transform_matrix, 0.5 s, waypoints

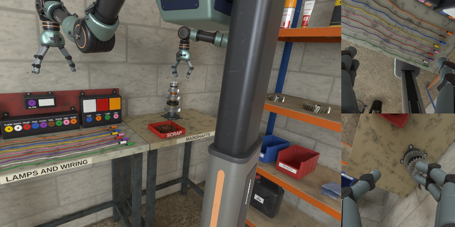R 410 -452 301, 0 0 -100, 98 19 0, 56, tips 0 -37 145, 12 36 147, -12 36 147. L 607 186 340, 0 0 -100, 0 -100 0, 126, tips 0 75 145, 12 -74 147, -12 -74 147. Base. Camera -284 598 449, 56 -77 -30, -80 -60 6
right matrix: -0.195 0.981 0.003 0.410 0.981 0.195 -0.002 -0.452 -0.003 0.003 -1.000 0.301; gripper: 0.056; thumb: 0.000 -0.037 0.145; index: 0.012 0.036 0.147; middle: -0.012 0.036 0.147
left matrix: 1.000 0.001 -0.002 0.607 0.001 -1.000 0.001 0.186 -0.002 -0.001 -1.000 0.340; gripper: 0.126; thumb: 0.000 0.075 0.145; index: 0.012 -0.074 0.147; middle: -0.012 -0.074 0.147
base: 0.000 0.000 0.000

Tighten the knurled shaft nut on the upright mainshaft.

done
